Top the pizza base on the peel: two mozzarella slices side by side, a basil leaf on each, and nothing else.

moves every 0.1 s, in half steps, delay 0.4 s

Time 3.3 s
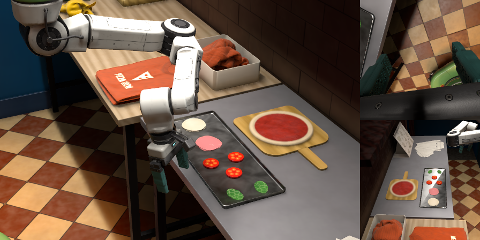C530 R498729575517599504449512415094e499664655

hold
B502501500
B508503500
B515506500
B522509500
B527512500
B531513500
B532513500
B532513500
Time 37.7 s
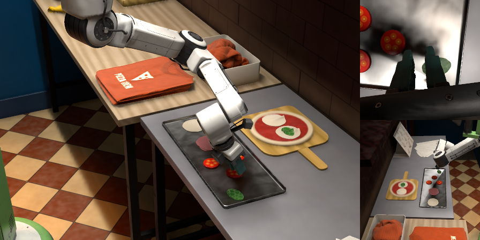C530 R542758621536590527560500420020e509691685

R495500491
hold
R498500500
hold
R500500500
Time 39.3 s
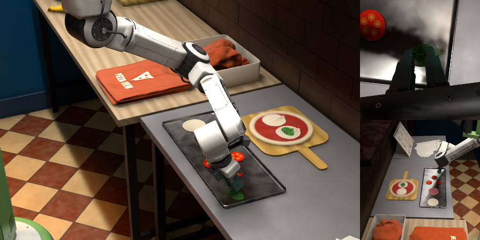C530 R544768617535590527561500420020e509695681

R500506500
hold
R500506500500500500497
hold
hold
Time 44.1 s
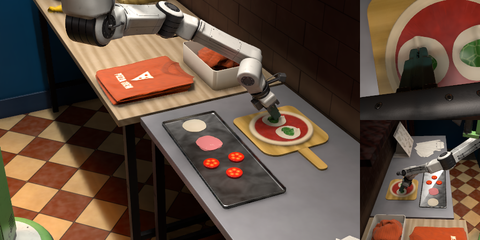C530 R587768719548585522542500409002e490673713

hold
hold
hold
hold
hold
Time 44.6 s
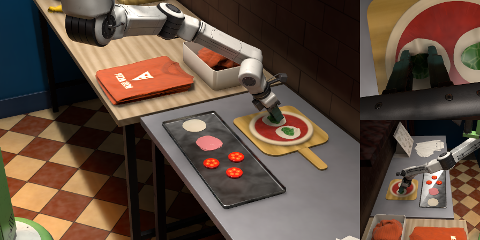C530 R587769719548585522542500409028e490674713

R498492500
R494482497
R491464495
R486448488500500500520
R481432481
R476424472500500500540
R471420465500500500540e468450528
R468422459500500500540e460476524
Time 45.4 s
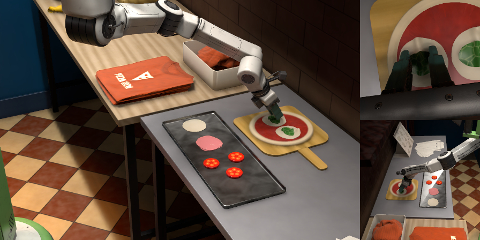C530 R586763718548585522543500409028e487668716

R473434464500500500540e461496518
R480446471500500500539e470506512
R487464480e481506507
R492480489e489502504
R497490493
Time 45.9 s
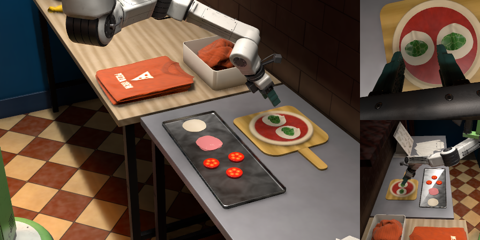C530 R578743710548585523542500409059e478659723

hold
hold
hold
hold
hold
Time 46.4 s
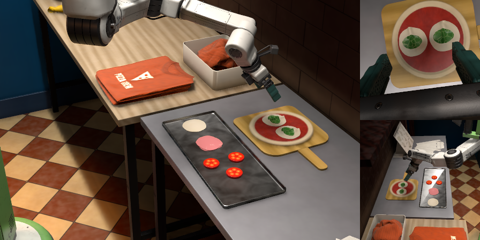C530 R576736706548585523543500409094e475660724

hold
hold
hold
hold
hold
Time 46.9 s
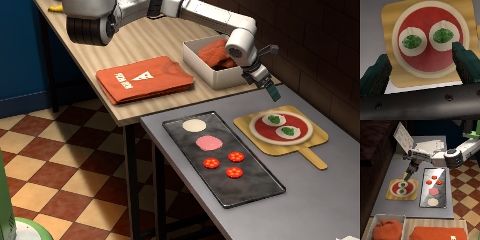C530 R576736706548585523542500409094e476660724

hold
hold
hold
hold
hold
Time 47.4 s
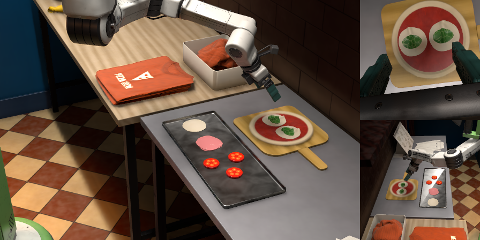C530 R576736706548585523543500409094e476660724

done
